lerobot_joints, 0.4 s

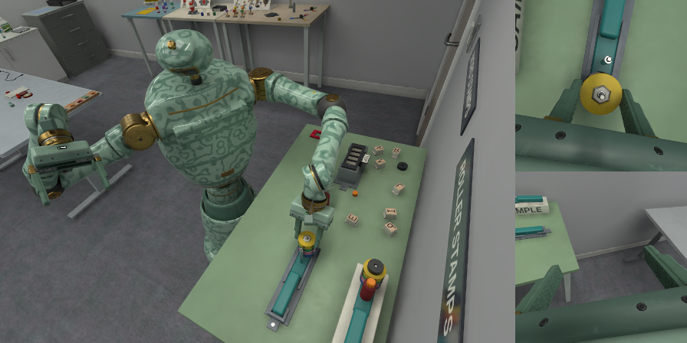R joints 12 76 61 138 -132 118 -33, 377 -403 385, 87 3 -49, 25 -88 40, 110. L joints 100 22 -94 74 -110 81 -32, 617 64 88, 16 -27 -95, -87 -50 0, 51. Torso joints 271. Base. Camera 962 -195 805, -66 27 -70, 48 87 -12
{"right_j1.pos": 12.2, "right_j2.pos": 76.2, "right_j3.pos": 61.4, "right_j4.pos": 137.8, "right_j5.pos": -131.9, "right_j6.pos": 118.0, "right_j7.pos": -32.5, "right_grip.pos": 100, "left_j1.pos": 100.4, "left_j2.pos": 21.8, "left_j3.pos": -93.7, "left_j4.pos": 74.1, "left_j5.pos": -109.5, "left_j6.pos": 80.9, "left_j7.pos": -31.7, "left_grip.pos": 46, "t1.pos": 271.3, "forward.pos": 0.0, "left.pos": 0.0, "turn_left.pos": 0.0}

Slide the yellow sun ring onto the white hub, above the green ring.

{"right_j1.pos": 12.2, "right_j2.pos": 76.2, "right_j3.pos": 61.4, "right_j4.pos": 137.8, "right_j5.pos": -131.9, "right_j6.pos": 118.0, "right_j7.pos": -32.5, "right_grip.pos": 100, "left_j1.pos": 100.3, "left_j2.pos": 21.9, "left_j3.pos": -93.7, "left_j4.pos": 74.3, "left_j5.pos": -109.7, "left_j6.pos": 80.8, "left_j7.pos": -31.0, "left_grip.pos": 43, "t1.pos": 271.4, "forward.pos": 0.0, "left.pos": 0.0, "turn_left.pos": 0.0}
